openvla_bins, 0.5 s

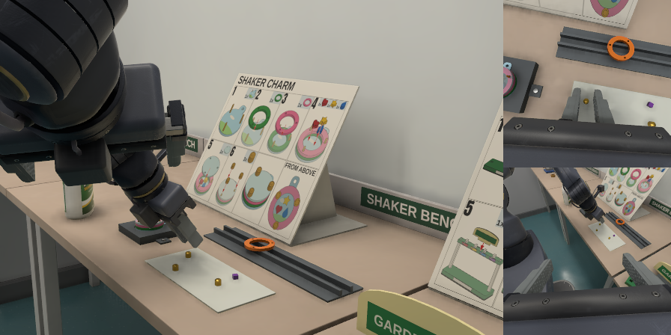R -127 -7 479, -11 30 95, 98 -11 15, 110. L -104 115 949, 43 70 58, 68 18 -72, 20. Camera 370, 1 -97 -23

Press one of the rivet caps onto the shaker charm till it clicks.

128 128 128 128 128 128 255 128 137 129 128 128 128 46
